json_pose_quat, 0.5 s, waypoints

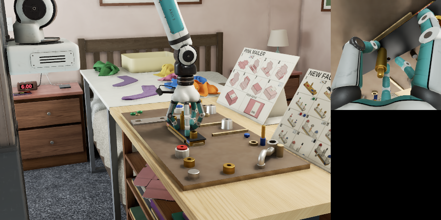R 527 -69 51, 0 0 -100, 100 -4 0, 48, tips 0 -34 147, 91 -30 144, 17 26 147, -18 26 146, -90 -30 145. Base. Camera 5 -1262 457, 34 90 -26, 93 -36 -2
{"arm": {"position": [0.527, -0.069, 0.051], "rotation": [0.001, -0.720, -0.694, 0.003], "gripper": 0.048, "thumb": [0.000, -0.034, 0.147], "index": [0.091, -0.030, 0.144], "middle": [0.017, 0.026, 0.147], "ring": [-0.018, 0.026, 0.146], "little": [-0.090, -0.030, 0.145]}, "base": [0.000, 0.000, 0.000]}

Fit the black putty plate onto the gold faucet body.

{"arm": {"position": [0.527, -0.064, 0.059], "rotation": [0.001, -0.734, -0.679, 0.003], "gripper": 0.071, "thumb": [0.000, -0.043, 0.147], "index": [0.112, -0.036, 0.130], "middle": [0.025, 0.035, 0.147], "ring": [-0.026, 0.035, 0.147], "little": [-0.110, -0.036, 0.131]}}
